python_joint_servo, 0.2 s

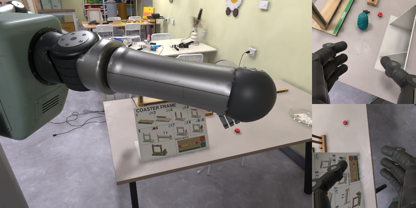R joints 108 97 -121 112 -45 -30 -114, 504 -585 1112, 56 -28 -78, -78 -51 -37, 58, tips 0 -39 145, 23 37 146, 0 37 147, -23 37 147. L joints 100 18 -127 92 -22 -17 -147, 671 -22 1091, 53 -40 -75, -61 -79 -1, 57, tips 0 38 145, 23 -37 147, 0 -37 147, -23 -37 147. Torso joints 926. Base. Camera -314 -536 1594, 83 27 -49, 31 -95 1
right.servo_j([1.877, 1.699, -2.108, 1.950, -0.792, -0.520, -1.981])
right.gripper.move(0.058)
right.move_thumb(0.000, -0.039, 0.145)
right.move_index(0.023, 0.037, 0.146)
right.move_middle(0.000, 0.037, 0.147)
right.move_ring(-0.023, 0.037, 0.147)
left.servo_j([1.745, 0.313, -2.213, 1.614, -0.384, -0.296, -2.561])
left.gripper.move(0.057)
left.move_thumb(0.000, 0.038, 0.145)
left.move_index(0.023, -0.037, 0.147)
left.move_middle(0.000, -0.037, 0.147)
left.move_ring(-0.023, -0.037, 0.147)
torso.move(0.926)
base.move(0.000, 0.000, 0.000)

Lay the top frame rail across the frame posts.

right.servo_j([1.877, 1.691, -2.110, 1.944, -0.790, -0.517, -1.979])
right.move_middle(0.000, 0.036, 0.147)
right.move_ring(-0.023, 0.036, 0.147)
left.servo_j([1.742, 0.311, -2.214, 1.605, -0.384, -0.291, -2.562])
left.gripper.move(0.058)
left.move_thumb(0.000, 0.040, 0.144)
left.move_index(0.023, -0.036, 0.147)
base.move(-0.010, -0.046, 0.020)
